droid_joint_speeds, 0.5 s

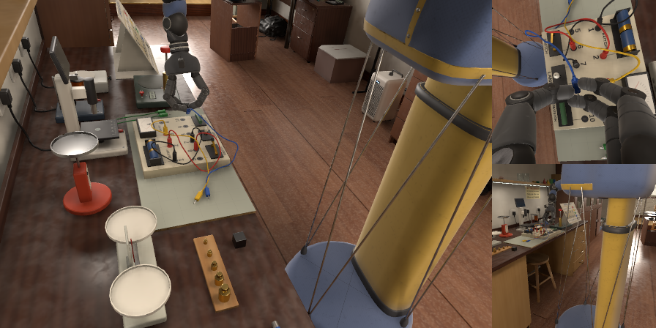R joints 72 60 -102 104 -53 8 138, 623 -302 881, -11 43 -90, 98 -9 -16, 0, tips 0 -11 159, 15 15 162, -15 0 157. Torso joints 892. Base. Camera 734 729 1431, -24 -77 -59, -97 24 9

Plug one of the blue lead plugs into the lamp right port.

[-0.36, 0.03, 0.09, -0.25, 0.52, 0.50, 0.04, 1.00, 0.000, 0.000, 0.000, 0.000, 0.000, 0.000, 0.000, 0.000, 0.000, 0.001, 0.000, 0.000, -0.002]
